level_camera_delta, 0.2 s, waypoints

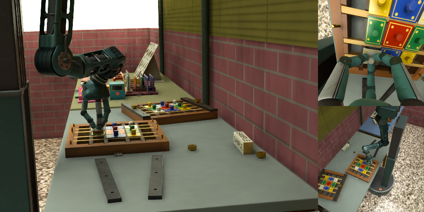R -225 356 1556, 1 100 1, 98 0 -21, 13, tips 0 -14 152, 13 7 152, -13 7 152. Base. Camera 438, -1 19 98, 100 3 0

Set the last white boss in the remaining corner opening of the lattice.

R499503500500500501488t500509496i488494494m512493494 B500500500
